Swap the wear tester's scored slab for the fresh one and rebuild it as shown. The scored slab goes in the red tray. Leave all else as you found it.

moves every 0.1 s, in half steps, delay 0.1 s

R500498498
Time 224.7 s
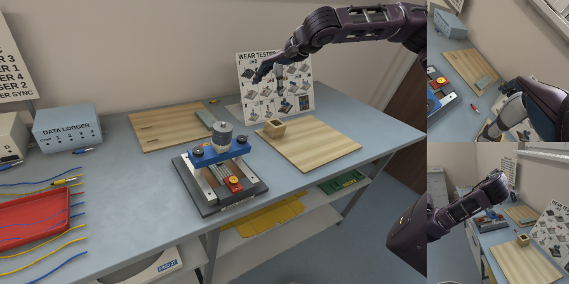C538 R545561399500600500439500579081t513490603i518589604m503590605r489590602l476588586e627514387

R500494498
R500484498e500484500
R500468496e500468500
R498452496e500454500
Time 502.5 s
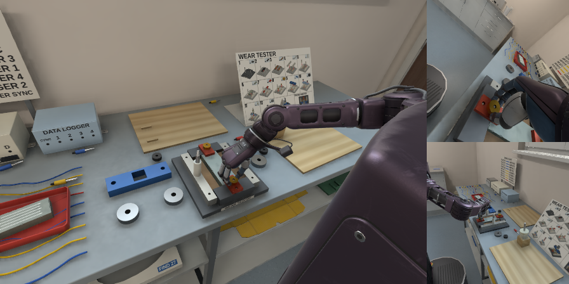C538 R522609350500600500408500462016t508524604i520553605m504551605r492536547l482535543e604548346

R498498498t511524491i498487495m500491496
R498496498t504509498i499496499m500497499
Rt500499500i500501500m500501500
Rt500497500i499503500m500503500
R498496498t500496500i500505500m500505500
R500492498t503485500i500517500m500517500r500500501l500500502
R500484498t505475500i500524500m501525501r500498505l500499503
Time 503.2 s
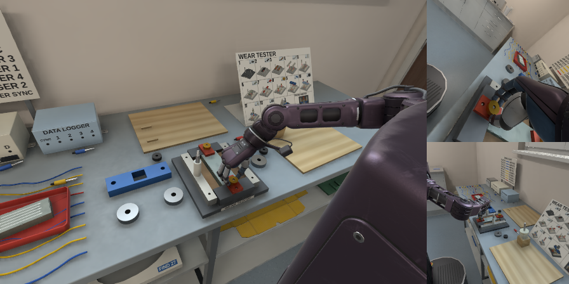C538 R522609350500600500407500462023t507520604i520556605m504554605r492536547l482535543e604548346

R500472498500502500500t504481500m501521500r500499504l500498505
R494456498500514500500t502491500l500499503
R488444499500528500500t501499500i500502500r500500502
R474446501500538500500l500500501
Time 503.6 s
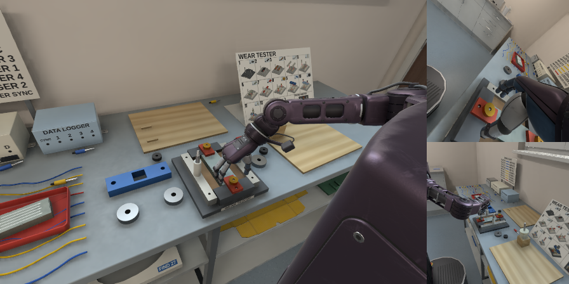C538 R521604350500600500406500465069t512498604i520580605m505579605r492534551l482533547e605546346

R460454502500542500500r500500502
R440468505500542500500r500500502l500500501
R428482508500542500500l501500501
R414496509500542500500r500500502l501500501
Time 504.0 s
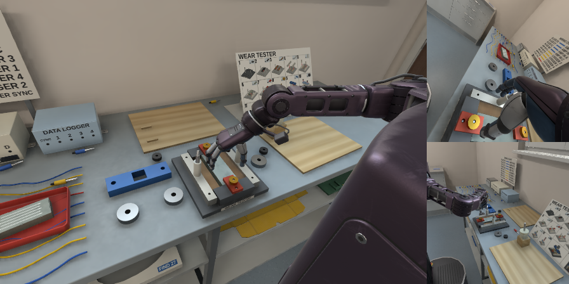C538 R515595351500600500400500490069t512499604i520580606m505580605r492534554l481533548e603543348

R406506509500544500500l500500501
R402512509500544500500l500500501
R402516509500544500500e402526509
R402516511502542500500
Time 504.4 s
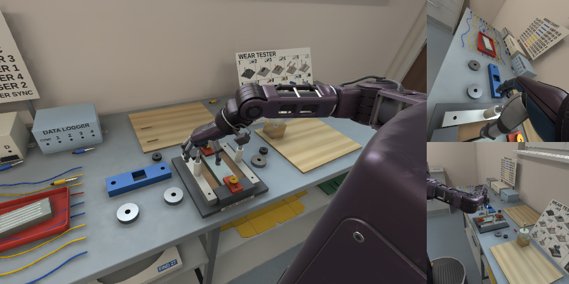C538 R498595353500600499402500518069t512499604i520580606m505580605r492534555l482533549e587547351

R402516511502542500500
R404516509502542500500
R404516509500544500500
R404520509502544500500
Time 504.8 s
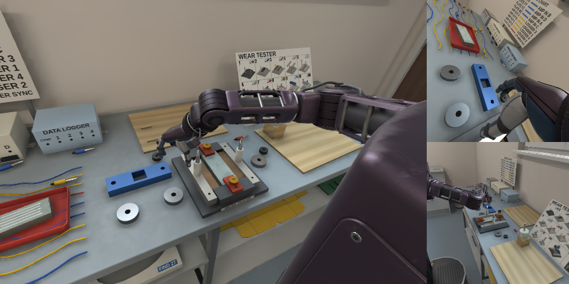C538 R479598356500600499411501545069t512499604i520580606m505580605r492534556l482533550e568552351

R406524509502544500500
R418534508502542500500
R430542506502542500500
R448554503502542500500
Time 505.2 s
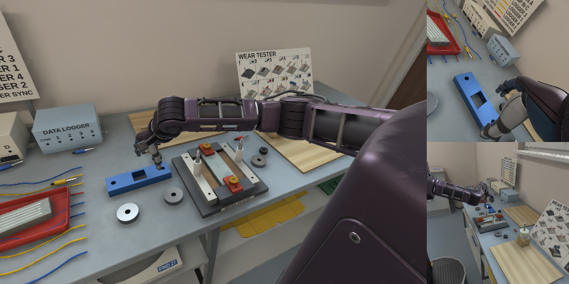C538 R462603358500600499427501568069t512499604i520580606m505580605r492534556l482533550e547556345

R464558502502542500500e435520453
R480556499502534500500e454510464
R492542498502524500500e469500478
R498524500500514500500e483498489
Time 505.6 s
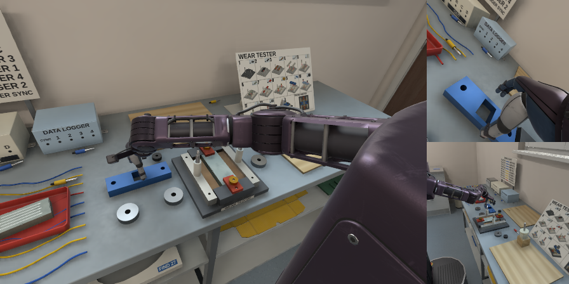C538 R454613359500600499447501585068t512499604i520580606m505580605r492534556l482533550e534559337

R500510500500506500500e494498496
hold
hold
R504516496t500505500i500497500m500495500
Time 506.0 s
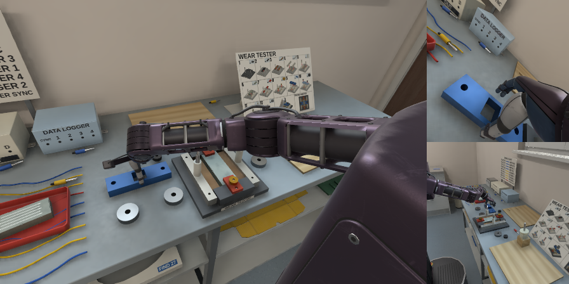C538 R453616359500600500453500588069t512499604i520580606m505580605r492534556l482533550e532559335

R508532496
R506530496t500505500i500497500m500495500
R504514498t500505500i500497500m501495500
Rt500505500i500497500m501495500
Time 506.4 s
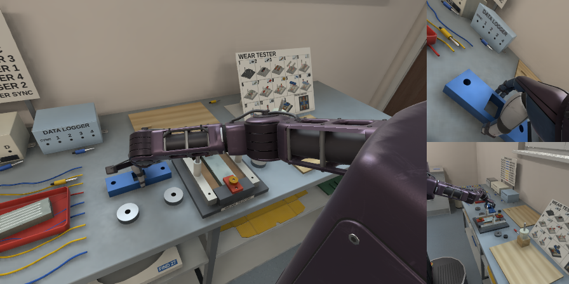C538 R454621359501600500453501588060t513503605i520577606m505575605r492534556l482533550e532561334

Rt500505500i500497500m500495500
Rt500504500i500497500m499500500
Rt500499500i500496500
hold
Rt500501500i500501500m500499500
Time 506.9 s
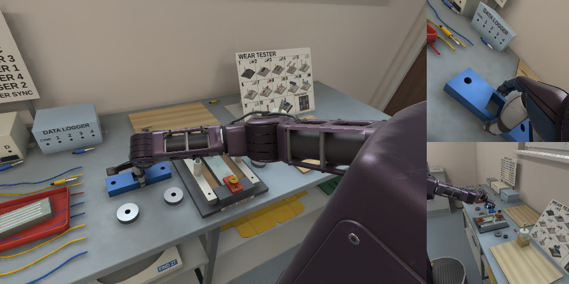C538 R454621359500600500452500588053t513506605i520572606m505572605r492534556l482533550e532561334

Rt501517499i499494500m500492499r500500499l500500499
Rt502533493i499486498m500484496r500500497l500500498
Rt504542487i498479497m500479495l501500498
R500496498l501501498
R498492498t504542485i498478496m500478494r500500498l501501498
R498470498r500500498
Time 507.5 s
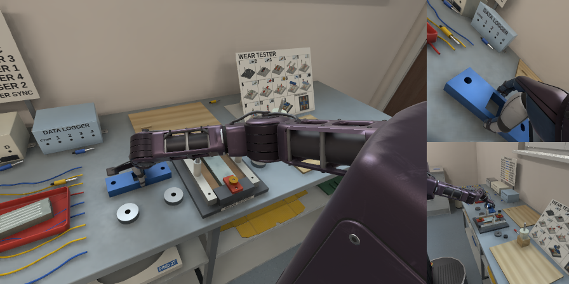C538 R455621359501600500452501588048t513510605i520571605m505571605r492534553l482533547e532561334

R498438498m499477493r500500498l500500498
R504406498
R510384499r500500498l500500498e518438541
R526382503e527414553
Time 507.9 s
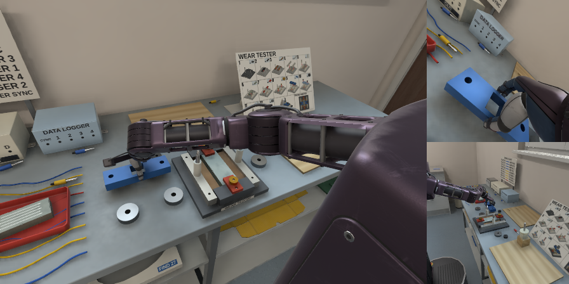C538 R454612359500600500453500588048t513511605i519571605m504571605r492534551l482534545e533558337

R550388507e547396562
R579412512500500500500t503541485r500501498l500501499e569396562
R599436515e585400555
R613458518e595408545
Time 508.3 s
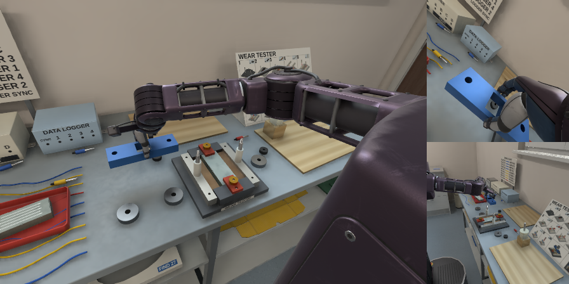C538 R462592360500600500452500588048t513511605i519571605m504571605r492534549l482534544e542541348

R619470518
R621474517r499501499
R621478517
R619478518
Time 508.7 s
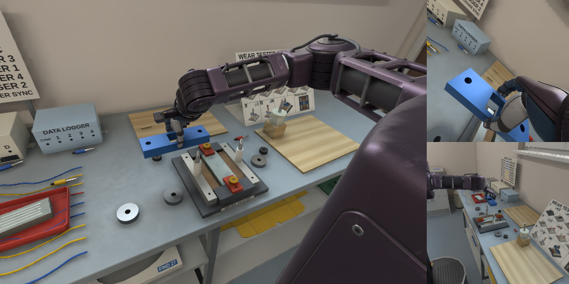C538 R485586363499600500452500588048t513510605i519571605m504571605r492535548l482535543e562528355

R617482516
R603490512500502498500
R575506510
R542514506t502541485i499478496m501478494
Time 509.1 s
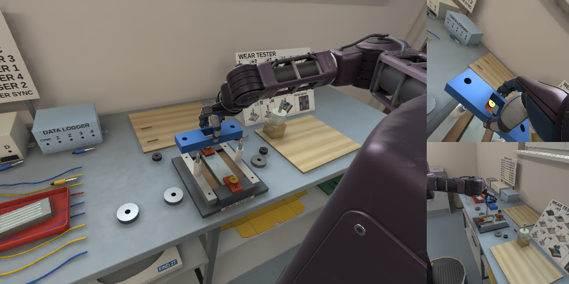C538 R507583367499600500453500588048t513510605i519571605m504571605r491536547l482535543e585527355

R518510501
hold
R500496496
hold
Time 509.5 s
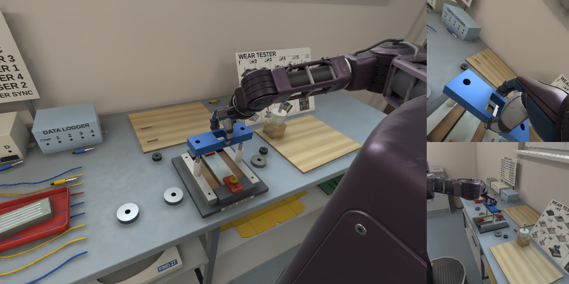C538 R512586368500600500453500588048t511510605i520570605m505571605r491536547l482535543e590528354

hold
R502496496498502502500
R504498494498506504500
R504502494
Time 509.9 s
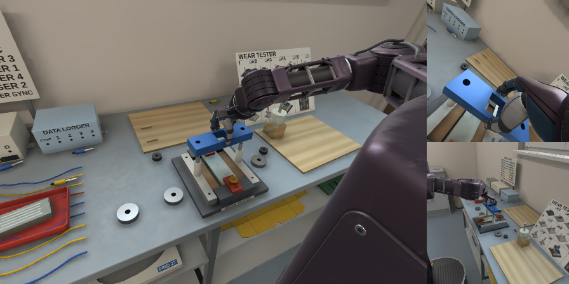C538 R512586368499600499454501589048t511510605i520570605m506571605r491536547l482535543e590528354

R500506496
R498508498
R498510498t506541485m499477493
R500510496
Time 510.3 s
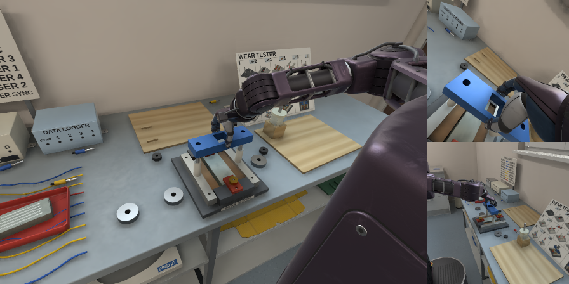C538 R513588367498600499455500589048t511510605i520570605m506571605r491536547l482535543e591530354

R500510496
R500508496
R500508496
R500508496
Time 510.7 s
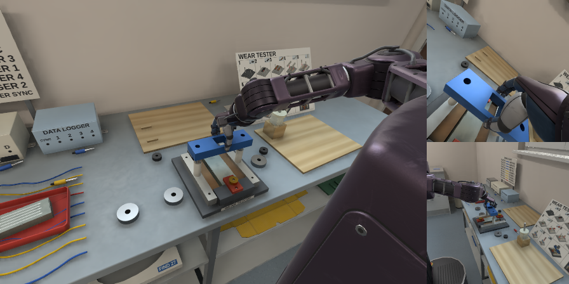C538 R513591367498600499455500589048t513510605i520570605m505571605r491536547l482535543e590531353

R500508498
R500508498
R500512498
R498516498
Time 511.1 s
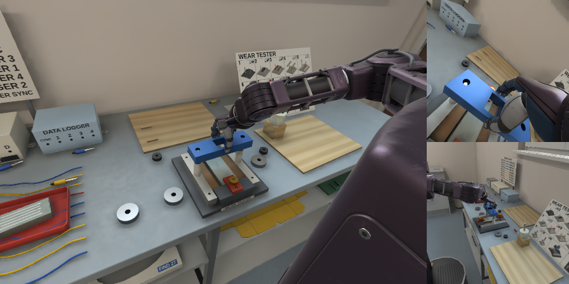C538 R513593367498600499455500589048t512510605i520570605m505570605r491536547l482535543e590533353

R500512498
R500514498m499479494
R500518498
R498496500500500500500
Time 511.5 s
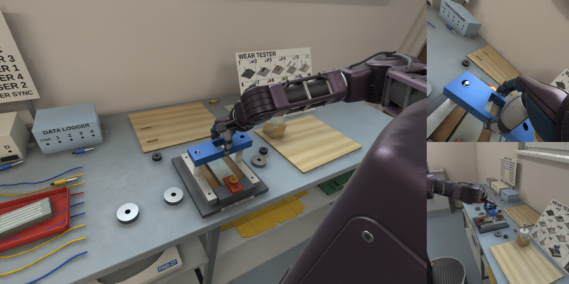C538 R513594367498600500455499589048t512510604i520570605m505570604r491536547l482535543e590534353

R500496500
hold
hold
hold
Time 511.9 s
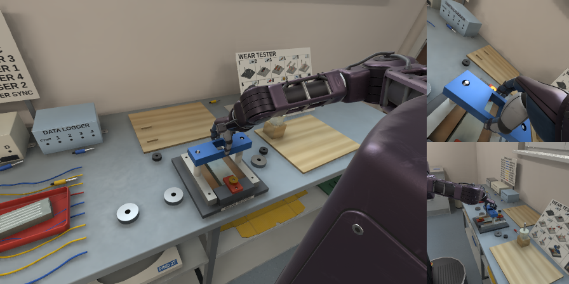C538 R513594367498600499455500589048t512509604i520570605m504570605r491536547l482535543e590534353

hold
R500494496500502500500
R500500496
R500504496
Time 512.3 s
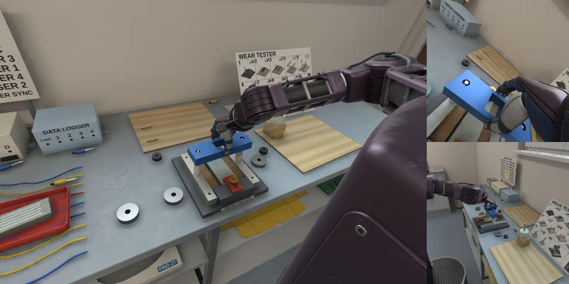C538 R513594367498600499455500589048t512510604i520570605m504570605r491536547l482535543e590534353

R500508496500502498500
R500508496
R500508496
R502506494
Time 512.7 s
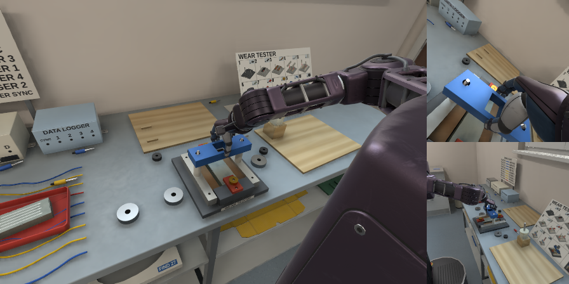C538 R513596367499600499456500590048t511510604i520570605m504570605r491536547l482535543e590535353

R502504494
hold
R500498496
hold
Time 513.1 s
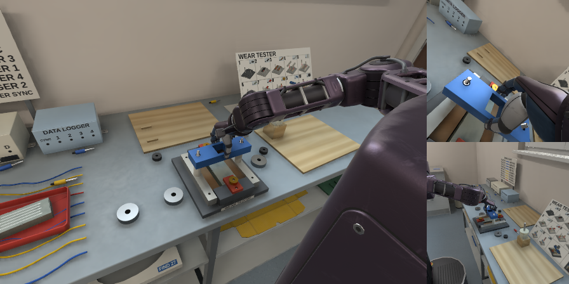C538 R513597367499600499456500590048t511510604i520570605m504570605r491536547l482535543e590536353

hold
R500498496t504523496i499489499m500489498
R500496496t501500500i500499500m500499500
Rt500498500i500502500m500502500
Rt500496500i500504500m500503500
R500494496t500488499i500510500m500510500r500500501l500500501
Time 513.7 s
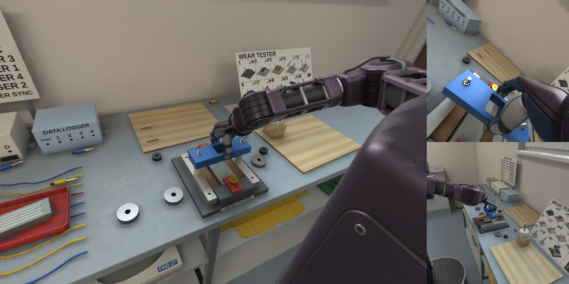C538 R513597367499600499456500590053t511507604i520572605m505573605r491536547l482535543e590536353

R500492498t501489500i500511500m500512500r500499504l500499503
R500480498t501495500i500504500m500506500r500499503l500499502
R502466500498498500500t501501500i500498500m501498500r500499505l500498504
R519454513500488500500t501503500i500496500m501495500r500499504l500500503
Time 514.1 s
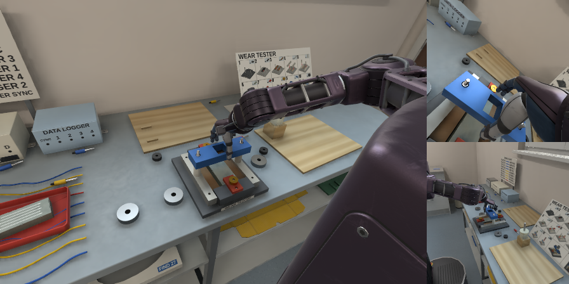C538 R513595367499600499456500590072t512498604i520581605m505583605r491535550l482534545e590535353

R542454532500480498500r500499504
R567478550500476498500r500500502l501500501e577468478
R579506562500478500500l501500501
R586528565502480500500r500500501
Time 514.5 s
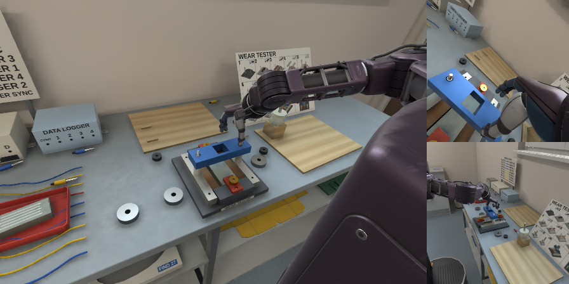C538 R522589374500600499445501584066t512500604i520578605m506578605r491534555l482534549e599530351

R584536566502482500500l500500501
R586540565500482500500
R584540566500480500500e535498480
R582544564502480500500l500499501
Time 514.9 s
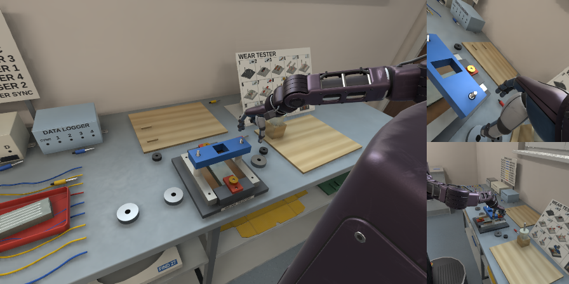C538 R538595387499600499435501576066t512500604i520578605m506578605r491534556l482533550e612530345

R577552560502480498500
R565570551502480498500
R552580541502478500500
R531576524502482500500
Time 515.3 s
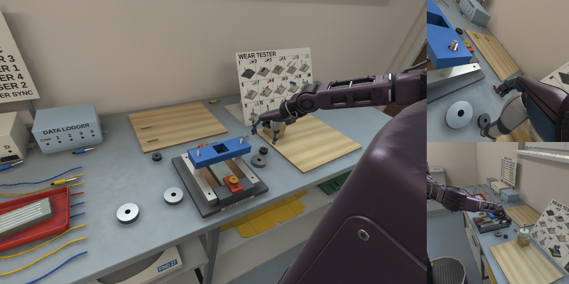C538 R552607398500600499426501567066t512500604i520578605m506578605r491534556l482533550e614531344

R515558511502486500500
R504532500
R500512498
hold
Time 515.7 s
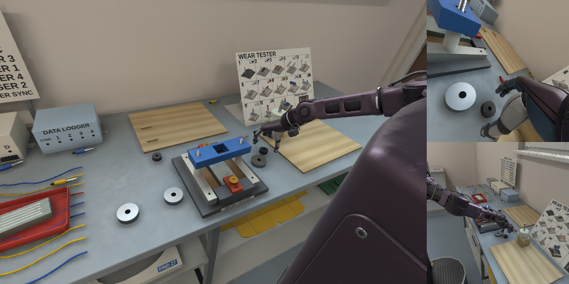C538 R556617400500600500420500561066t512500604i520578605m506578605r491534556l482533550e611538344

hold
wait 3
R498496496
hold
hold
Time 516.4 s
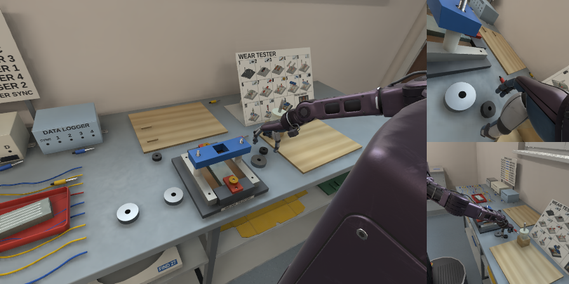C538 R556617400500600500420500561066t512500604i520578605m506578605r491534556l482533550e611538344

hold
R498518498500498500500t500506500i500495500m500495500
R496534498
R496532498t500506500i500495500m500495500
R496514498t500506500i500495500m500495500
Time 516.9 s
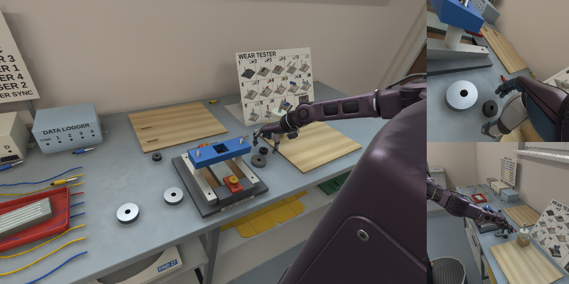C538 R555620400500600500420500560058t513504604i520574605m506575605r491534556l482533550e610540345

Rt500505500i500495500m500495500
Rt500505500i500495500m500495500
Rt500505500i500495500m500495500
Rt500504500i500495500m500495500
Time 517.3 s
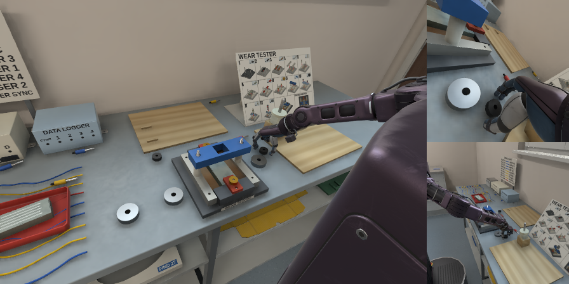C538 R555622400500600500420500560046t513510604i520568605m506569605r491534556l482533550e609542345

Rt500504500i500495500m500495500
Rt500504500i500495500m500495500
Rt500504500i500494500m500495500
Rt500504500i500495500m500495500
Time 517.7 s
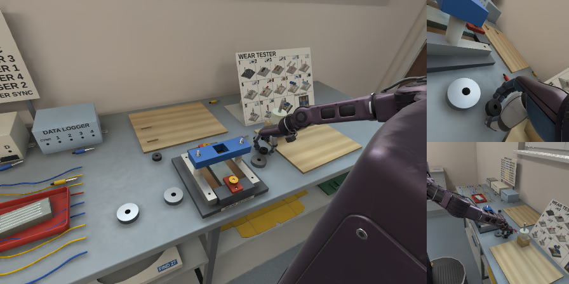C538 R555622400500600500420500560035t513515604i520562605m505563605r491534556l482533550e609541345

Rt500504500i500494500m500495500
Rt500504500i500494500m500495500
Rt501500500i500498500m500499500
Rt501508498i499496498m500497498r500500499l501500499
